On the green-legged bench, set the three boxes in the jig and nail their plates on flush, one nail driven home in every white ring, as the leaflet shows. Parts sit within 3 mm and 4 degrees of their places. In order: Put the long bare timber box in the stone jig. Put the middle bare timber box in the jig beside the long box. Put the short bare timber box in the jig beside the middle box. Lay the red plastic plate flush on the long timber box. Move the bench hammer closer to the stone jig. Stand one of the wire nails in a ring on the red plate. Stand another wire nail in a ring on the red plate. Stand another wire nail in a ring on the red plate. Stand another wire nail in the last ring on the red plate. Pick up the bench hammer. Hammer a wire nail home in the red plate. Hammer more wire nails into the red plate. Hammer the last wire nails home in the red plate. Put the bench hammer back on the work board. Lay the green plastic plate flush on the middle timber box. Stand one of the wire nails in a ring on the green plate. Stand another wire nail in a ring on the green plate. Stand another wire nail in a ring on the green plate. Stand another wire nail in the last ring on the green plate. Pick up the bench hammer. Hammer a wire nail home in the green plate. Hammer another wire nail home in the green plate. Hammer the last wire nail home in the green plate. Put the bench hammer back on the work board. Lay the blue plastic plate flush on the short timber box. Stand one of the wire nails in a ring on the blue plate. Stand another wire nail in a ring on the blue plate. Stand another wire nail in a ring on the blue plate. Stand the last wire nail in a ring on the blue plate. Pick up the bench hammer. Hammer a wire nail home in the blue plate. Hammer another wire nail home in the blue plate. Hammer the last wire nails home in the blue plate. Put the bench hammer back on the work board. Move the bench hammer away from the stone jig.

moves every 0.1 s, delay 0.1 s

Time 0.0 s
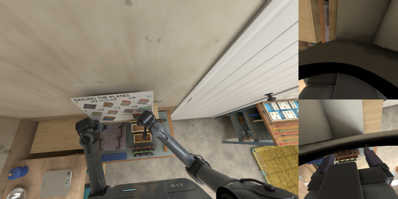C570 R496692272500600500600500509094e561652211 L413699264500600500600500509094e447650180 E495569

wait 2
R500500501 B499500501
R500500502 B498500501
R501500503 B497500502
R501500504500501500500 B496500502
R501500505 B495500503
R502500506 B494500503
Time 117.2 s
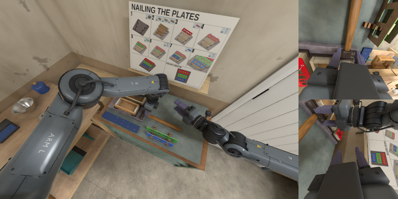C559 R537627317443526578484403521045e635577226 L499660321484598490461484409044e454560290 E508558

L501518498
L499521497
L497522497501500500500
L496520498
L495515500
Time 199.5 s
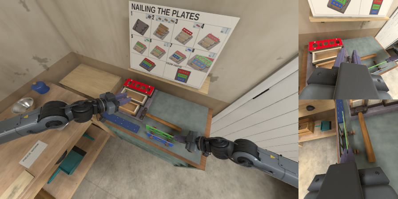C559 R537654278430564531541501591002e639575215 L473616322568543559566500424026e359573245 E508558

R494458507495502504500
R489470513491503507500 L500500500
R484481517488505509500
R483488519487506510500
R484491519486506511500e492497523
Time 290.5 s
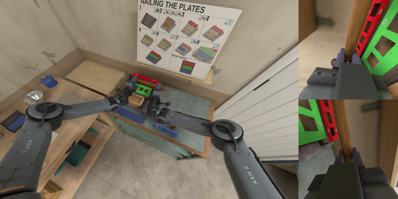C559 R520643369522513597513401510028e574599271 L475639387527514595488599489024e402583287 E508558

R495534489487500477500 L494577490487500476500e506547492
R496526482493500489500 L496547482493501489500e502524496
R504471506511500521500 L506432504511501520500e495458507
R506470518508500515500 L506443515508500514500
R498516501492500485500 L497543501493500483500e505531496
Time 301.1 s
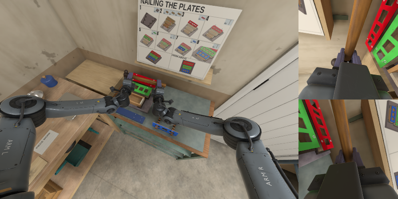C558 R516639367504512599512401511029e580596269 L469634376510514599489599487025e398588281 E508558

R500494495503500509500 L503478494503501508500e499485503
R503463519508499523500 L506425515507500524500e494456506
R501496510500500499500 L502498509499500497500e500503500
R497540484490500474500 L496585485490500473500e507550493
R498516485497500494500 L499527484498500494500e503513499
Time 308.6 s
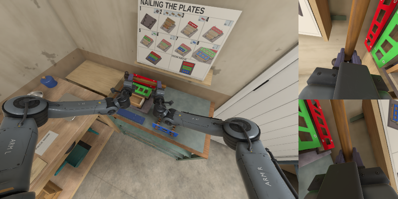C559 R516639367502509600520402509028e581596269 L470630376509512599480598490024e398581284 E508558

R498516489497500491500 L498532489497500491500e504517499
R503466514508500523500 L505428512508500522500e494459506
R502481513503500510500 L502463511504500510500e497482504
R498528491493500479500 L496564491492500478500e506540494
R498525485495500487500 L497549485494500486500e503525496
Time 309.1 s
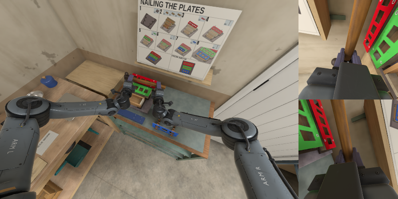C559 R515642366503511599514402511028e580597269 L469636375510513599487599489025e398584283 E508558

R503474506506500519500 L504441504507500518500e496465506
R503473514505500514500 L503450512505500514500e494473503
R498518497495500484500 L498545499495500482500e504530494
R498530484 L496565484
R504491494501500505500 L502482492501500504500
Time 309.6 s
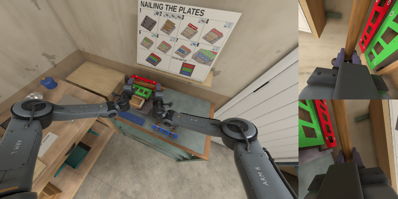C558 R514649363505516599499401517028e579597269 L468651373512515598503599485025e401593281 E508558

R508467512505501513500 L505448510501500514500
R505475515504501509500 L503459516503500507500e495480503
R501494505
hold
hold
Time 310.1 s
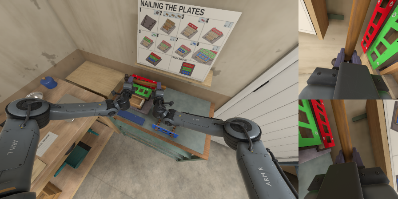C559 R516641365503513599512401512028e582595269 L469636374510515598489598487024e397584283 E508558

hold
hold
hold
hold
hold
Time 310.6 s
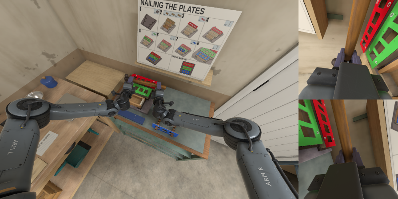C559 R516641365503512599512401512028e582595269 L469637374510515598489598487024e397584283 E508558

hold
B505498500
B518495500
B530492500
B535490500
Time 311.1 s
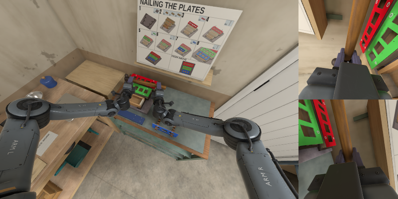C559 R516642364503513599512401512028e582595270 L469637374510515598489598486024e398584284 E508558

B529491500
B514496500
hold
hold
hold
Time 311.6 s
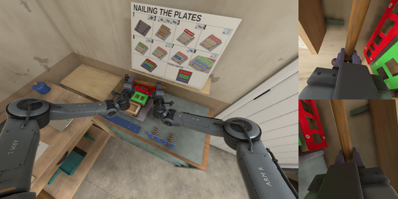C559 R516641365503513599512401512028e581595270 L469637374510515598489598486024e397584283 E508558

hold
hold
hold
hold
hold
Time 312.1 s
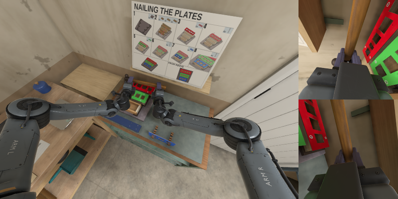C559 R516641365503512599512401512028e581595269 L469637374510515598489598487024e397584283 E508558

hold
R500500501500500500522 L500499501500500500500
R500500500
L500499500
hold
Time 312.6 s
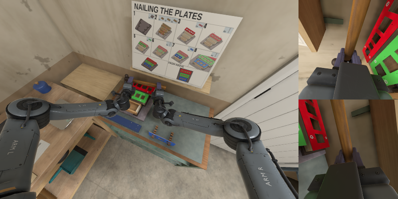C559 R516641365503513599512401512033e582595269 L469637374510515598489598486024e397584283 E508558

hold
hold
R499499497
R499498489
R500497477
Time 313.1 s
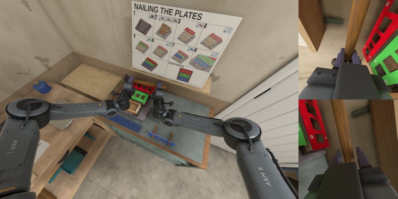C559 R516641364503512599512401512050e582595269 L469637374510515598489598486024e397584283 E508558

R500494463500498500500
R505492458499494499500
R514491462498489497500
R521489468498485496500e546480482 L499498498499501500500
R523488472498483496500e556491472 L497497491497504500500
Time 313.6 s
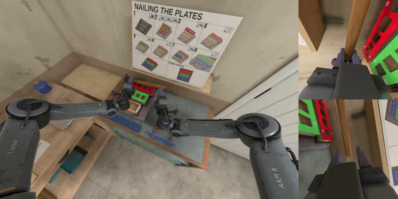C559 R520637344491515599507401516050e596583266 L469637374511515598489598486024e397584282 E508558

R523488473498482497500e560493462 L494496482493508500500
R522488473498482497500e558492455 L490494474490511499500
R522487472498481496500e555491448 L490493470488512499500
R522488472497481496500e549490444 L492495469486512500500
R521490470494483499472e541492443 L498497471485511502500
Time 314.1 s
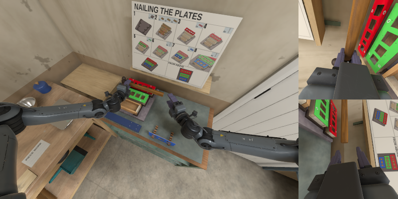C559 R531631330464520591495402520050e621579247 L466635363526529592487595474024e382578273 E508558

R517493468490487502500e532491447 L504501474484508504500
R512497469487491504500e522489458 L509505477483504506500
R506501472484495507500 L514508480483501507500
R501503476483499508500 L517509483483500508500
R498504479483502508500 L518510484483499509500
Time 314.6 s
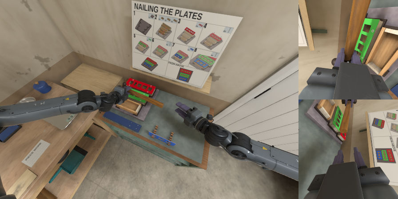C559 R539629312445536575496409541022e638573221 L469638348532561573474580445024e381567273 E508558

R497505481483503508500 L519511485484499510500
R497505481484504507500 L519511485484499510500
R496505481484504507500 L519510484484498510500
R495505480484503508500 L519509484484498510500
R496504481484503508500 L519509484484499509500e545491518
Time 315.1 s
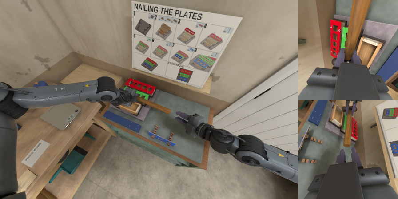C559 R538631302443548567511424564022e639572218 L479644340519583553465556425024e397563283 E508558

R497504480483503508500 L519509484483499509500e545493515
R496505480483504507500 L519509483483498509500e546498513
R496504481484504507500 L520509483484499509500e547497510
R496504481484503508500 L519509483484499509500e551493507
R496504480484503508500 L518508483484499510500e554489503
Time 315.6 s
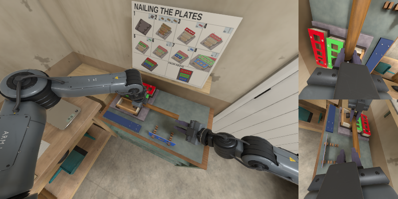C559 R536634289439559552527453584022e640569214 L490650330501598521460519411024e427559292 E508558

R496504480484504508500 L519509483484499509500e556489499
R496504480484504508500 L519512484484499509500e558496496
R495503480484503507500 L516518486487499508500e552503494
R496504481484503507500 L510527491492499505500e536511495
R496503484486503507500 L504529496496500502500e521516497
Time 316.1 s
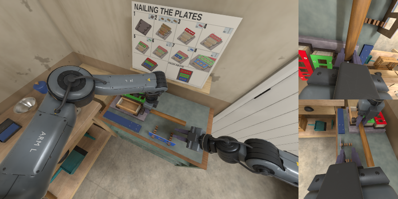C559 R533636279434564539537482591022e640569213 L499658321486599494461489409024e452558291 E508558

R496502488491502505500 L500521499
R498501494495501502500 L500511501
R499500498 L500503502
L500499501
hold
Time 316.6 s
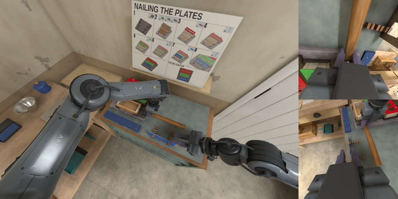C559 R532637274430564532541500591022e641570211 L500668320484598490461485409024e457564290 E508558

hold
hold
hold
L500503500501500503500
L499507500501499505500
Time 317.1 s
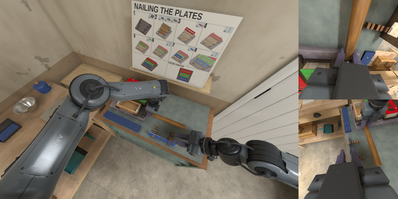C559 R532637274430564532541500591022e641570211 L500668320482598491461485409024e459564290 E508558

R501500500 L501508499501499505500
L501507500502500504500
L500506501
L499505501500500501500
hold
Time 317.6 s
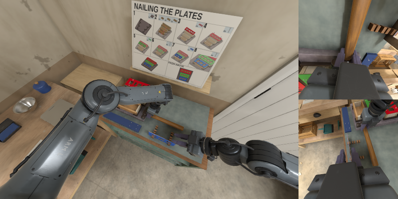C559 R532637274430565532541500591022e640570211 L500672320477597492463484408024e463567289 E508558

hold
hold
R500508500 L499501500500500500520
R500517500e499503505 L500500500
R500526500e498504508 L501494501
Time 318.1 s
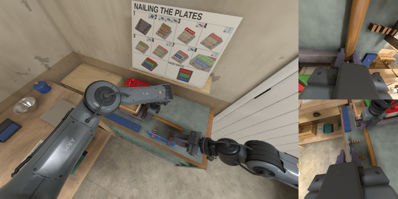C559 R532639274430565532541500591022e640570211 L500673320476597492463484408024e464568288 E508558

R500530500e498508509 L503484502
R500524500e499511505 L506471502501499499500
R501515500 L507462502501498497482
R501507500 L501465503502495492500
R500502500 L494474503503491488500
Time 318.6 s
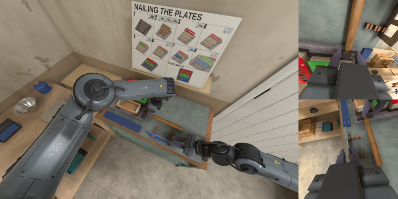C559 R532652273430565532541500591022e639575215 L503660321480598493465487407044e462561288 E508558

L490481502503489486500
L490485501503489486500
L490486501503489486500
L490486502504490486500
L489487502504490486500
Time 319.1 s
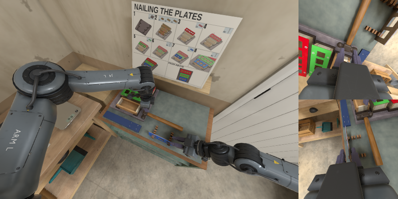C559 R532652273430564532541499591022e639575215 L497649322507600499483500401026e433555292 E508558

L489487502503489485500
L489486502503489485500
L489485502504490486500e455503486
L489486502504490486500
L489485503503489486500
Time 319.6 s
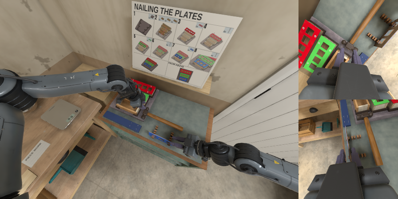C559 R532651273430564532541500591022e639575215 L491640324535593512507511401026e401557284 E508558

L489485503503489486500
L489485503504489486500
L488485503504490486500
L488485503504490486500
L488485503504489486500
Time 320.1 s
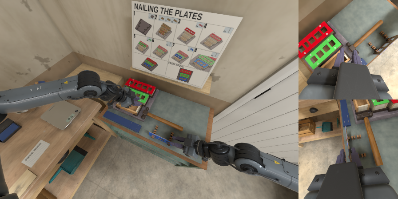C559 R532651273430564532541500591022e639575215 L485633325553581526528513405026e384562275 E508558

L488484503504489485500
L488484503504490485500
L487484503504490486500
L487484504504490486500
L487484503503490486500
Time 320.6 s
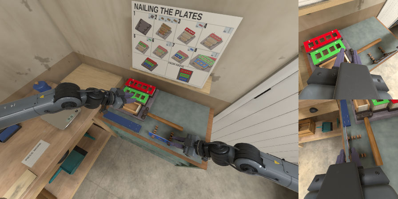C559 R532651273430564532541500591022e639575215 L478624327565562544550509414026e369568261 E508558

L487484503503490487500
L488486503503491488500
L491490502503493490500
L494493501502495493500
L497496501501497497500
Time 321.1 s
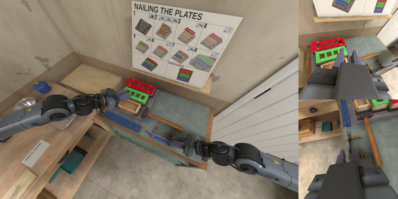C559 R532651273430564532541500591022e639575215 L472616328568544558564501424026e361572248 E508558

hold
hold
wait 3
L500501500
hold
L500501499
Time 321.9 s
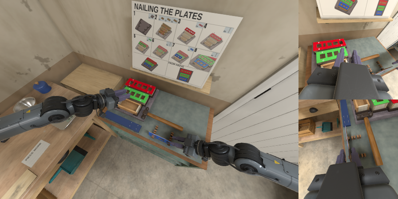C559 R532651273430564532541500591022e639575215 L471616328568543560566500425026e360573247 E508558

hold
hold
hold
R500507500
R500514500499499501500
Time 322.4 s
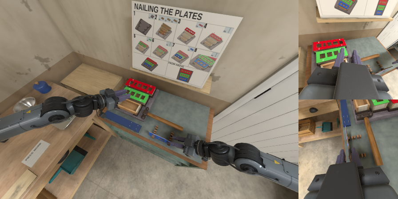C559 R532652274430564532541499591022e639575216 L471616328568543560566500425026e360573247 E508558

R500518500
R500520500
R500517500
R500511500
R501506500
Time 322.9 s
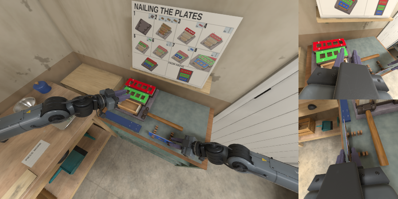C559 R532661273429564530540501592022e638579219 L471616328568543560566500425026e360573247 E508558

hold
hold
R500499500500500500478
hold
hold
hold
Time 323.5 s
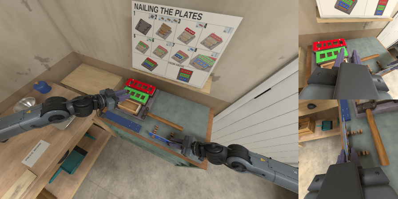C559 R533662273429564530540501592012e638579219 L471616328568543560566500425026e360573247 E508558

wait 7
R500501500
hold
hold
R500493499
R500482499
R500468500
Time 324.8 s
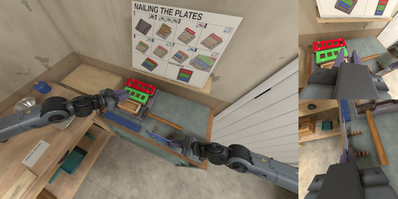C559 R533660273430564531540501592006e638579218 L471616328568543559566500425026e360573247 E508558

R499457501
R497453504498501502500
R495457509495502504500
R491470516491503507500
R487482521488505509500 L500500501
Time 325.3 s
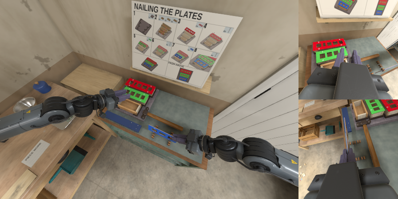C559 R530636277427562528543510590006e639571215 L471616328568543560566500425026e360573247 E508558

R485488524487506510500
R486491524486506511500e492497524
R487492523486506511500
R487491524487506510500
R486491524487506510500
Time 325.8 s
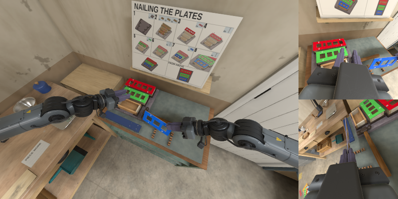C559 R523631290418554521548542578006e635570228 L471616328568543560566500425026e360573247 E508558

R486491524487506510500
R487491524487506511500
R487491524487506511500
R487491524486506510500
R487490524486506510500e489506516
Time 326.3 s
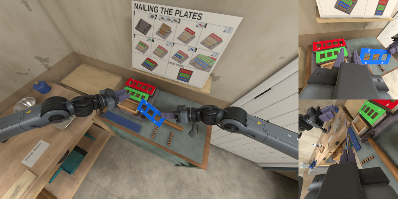C559 R515626304411542518544569557006e629574238 L471616328568543560566500425026e360573247 E508558

R487490524487506510500e488507517
R487491524487506510500e488511515 L501500500
R487491524487506510500e488511514 L505501497
R489492522488505510500 L510500495
R492494516491504507500 L516500493
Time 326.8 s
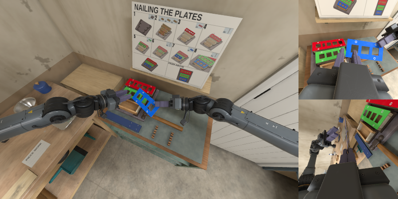C559 R508621317406529518534588533006e622580247 L473617327568543559566500425026e361573249 E508558

R495496510495503504500 L519500492
R498499505498502502500 L516500492e506497511
L510500495
hold
R500499500
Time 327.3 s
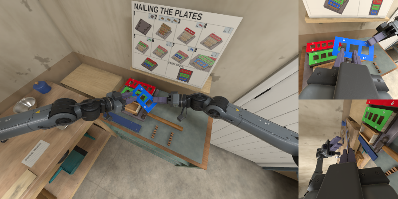C559 R506620320406527520531591527006e621581248 L480616324568543560566500425026e364572253 E508558

L500500500
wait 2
L505501504500501499500
L510503509499501498500
L516505514499501498500
L518507516499501498500
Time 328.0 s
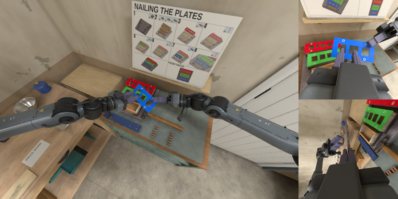C559 R506620320406527520532591527006e621581248 L483617327569542558565498424026e367573258 E508558

L514509512
L509511508499500499500
L505511504
L503508502
L502505501
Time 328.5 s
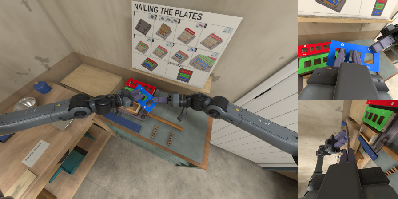C559 R506620320406527520532591527006e621581248 L489622332571542557564496423026e371575263 E508558

hold
hold
L500500500500500500474
hold
hold
hold
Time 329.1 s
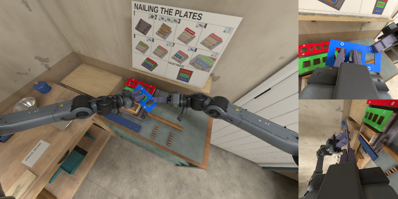C559 R506620320406527520532591527006e621581248 L490623332571542557564496424025e372576264 E508558

hold
L500499500
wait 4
R500500500500500500516
hold
hold
hold
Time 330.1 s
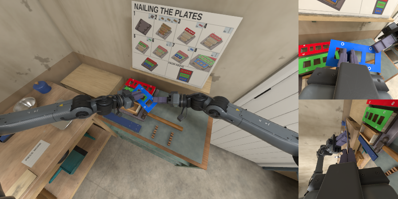C559 R506620320406527520531591527006e621581248 L490623332571542557564496424013e372576264 E508558

hold
hold
R501500500
R507498498
R516496497
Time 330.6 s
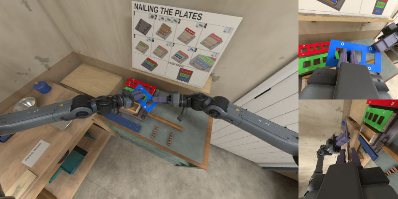C559 R508619319406527520531591527022e622581247 L490623332571542557564496423013e372576264 E508558

R528493495502499499500
R534492492505498497528e517485480 L500501500
R528495494509498494500e513483484 L495506501499498501500
R517500497513497491500e507488491 L488512502497495503500
R508504499515496490500e503491497 L478519503494492506500
